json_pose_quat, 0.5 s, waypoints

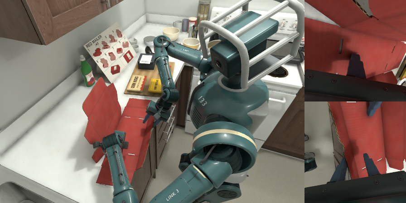R 346 -28 66, 47 12 -87, 88 5 48, 43. L 456 97 16, 12 -50 -86, 3 -86 50, 0. Base. Camera 170 554 788, 19 -70 -69, -97 -23 -3
{"right": {"position": [0.346, -0.028, 0.066], "rotation": [0.136, 0.657, 0.711, 0.211], "gripper": 0.043}, "left": {"position": [0.456, 0.097, 0.016], "rotation": [0.260, 0.964, 0.033, 0.054], "gripper": 0.000}, "base": [0.000, 0.000, 0.000]}

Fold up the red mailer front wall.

{"right": {"position": [0.419, -0.025, 0.060], "rotation": [0.062, 0.663, 0.721, 0.193], "gripper": 0.035}, "left": {"position": [0.454, 0.097, 0.008], "rotation": [0.256, 0.965, 0.030, 0.047]}, "base": [0.000, -0.001, 0.000]}
